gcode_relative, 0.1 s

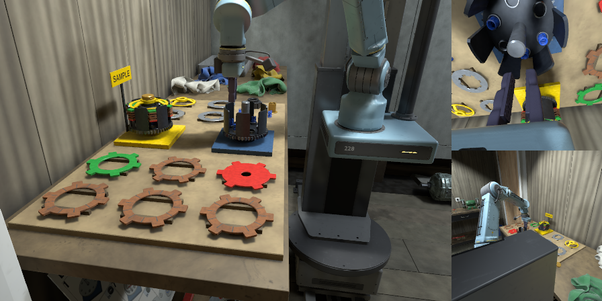R 412 -401 139, 0 0 -100, 100 1 0, 17. Base. Camera 1194 -283 343, -90 -15 -41, -17 99 0

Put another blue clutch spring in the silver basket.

G91 G1 X-13.3 Y-1.1 Z-0.5
